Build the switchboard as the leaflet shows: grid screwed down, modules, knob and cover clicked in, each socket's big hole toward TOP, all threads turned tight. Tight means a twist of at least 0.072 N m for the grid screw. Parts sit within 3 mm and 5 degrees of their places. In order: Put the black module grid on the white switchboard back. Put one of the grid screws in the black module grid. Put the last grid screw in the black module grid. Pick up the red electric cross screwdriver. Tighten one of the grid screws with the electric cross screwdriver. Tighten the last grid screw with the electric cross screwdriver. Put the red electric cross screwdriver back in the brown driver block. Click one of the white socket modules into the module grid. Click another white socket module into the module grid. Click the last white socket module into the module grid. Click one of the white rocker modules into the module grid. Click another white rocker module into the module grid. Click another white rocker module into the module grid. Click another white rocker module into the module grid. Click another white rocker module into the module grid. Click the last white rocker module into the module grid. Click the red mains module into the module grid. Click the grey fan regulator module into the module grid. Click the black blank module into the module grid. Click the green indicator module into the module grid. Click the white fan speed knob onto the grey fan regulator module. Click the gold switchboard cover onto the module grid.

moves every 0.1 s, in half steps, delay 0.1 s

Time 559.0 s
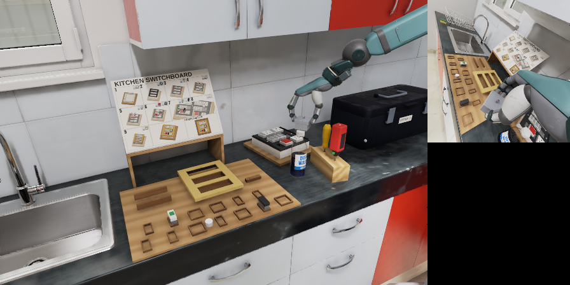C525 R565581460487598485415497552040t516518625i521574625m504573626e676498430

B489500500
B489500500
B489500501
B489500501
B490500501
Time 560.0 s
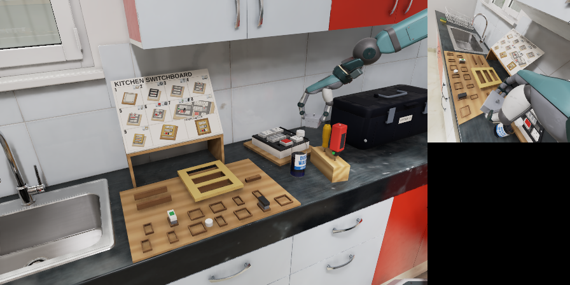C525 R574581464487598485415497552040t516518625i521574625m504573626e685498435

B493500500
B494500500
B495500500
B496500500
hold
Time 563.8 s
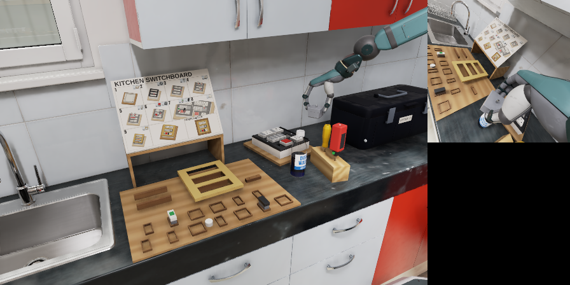C525 R584581490485598488424497565040t516518625i521573625m504573626e690498443

B500500433
B500500442
B500500454
B500500470
B500500486
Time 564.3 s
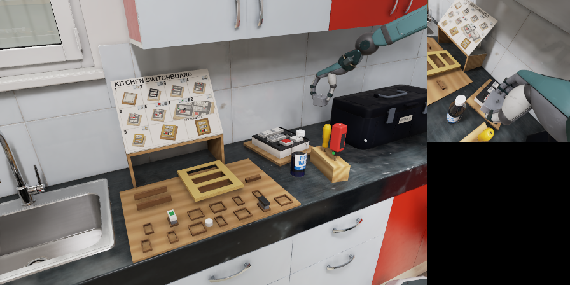C525 R599581519483598491439497579040t516518625i521573625m504573626e692498452

B499500491
R499500498 B498500481
R502500501 B496500466
B495500452
R502498502 B494500441
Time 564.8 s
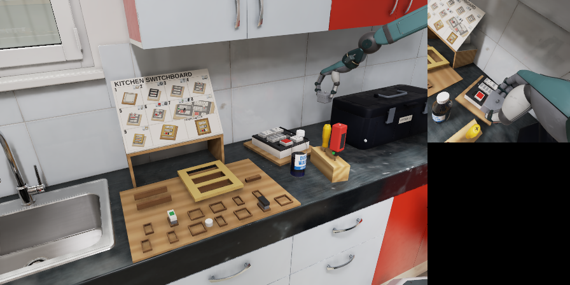C525 R608581530482598492446497584040t516518625i521573625m504573626e695498455

B493500432
B492501427
R502500500 B491501424
B491501425
B492500428
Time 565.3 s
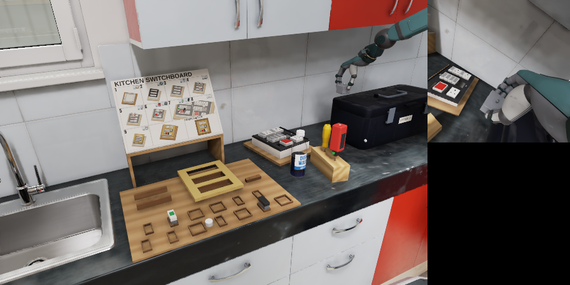C525 R640581558481598497469497595040t516518625i521573625m504573626e704498463

B493500435
B494500443
B495500454
B496500468
R498500501 B498500483
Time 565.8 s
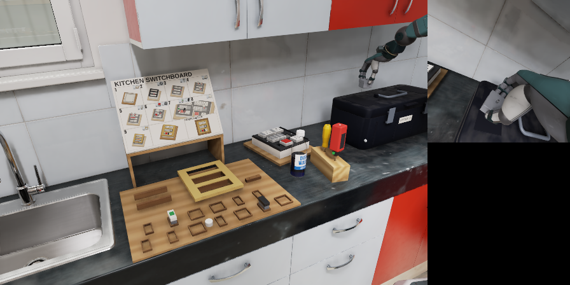C525 R671581574480598501490497599040t516518625i521573625m504573626e715498468

hold
R498500499
hold
hold
hold
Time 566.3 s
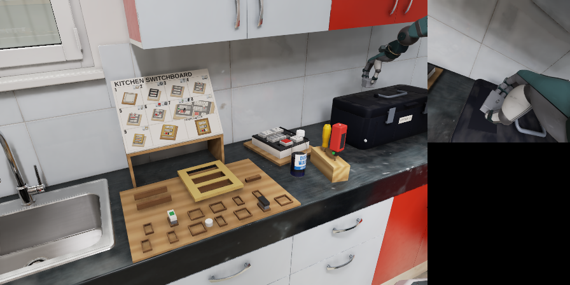C525 R673581575480598502491497600040t516518625i521573625m504573626e716498469

hold
R478500496500496500500
R452500493500490500500
R424504491500486500500
R405510489500482500500
R395518490500480500500
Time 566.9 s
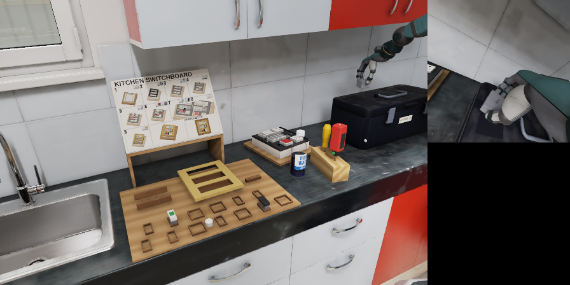C525 R665581574480598501485497599040t516518625i521573625m504573626e714499470

R393524492500482500500
R393530497500482500500
R396538500500484500500
R399546503500486500500
R401552504501486502500
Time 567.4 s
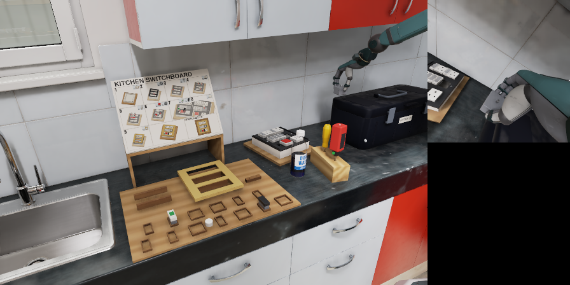C525 R638588573482598497469497595040t516518625i521573625m504573626e703505478

R405558510501488502500
R410564512501490502500
R414566513501490502500
R417568514502490501500
R417568514502490501500
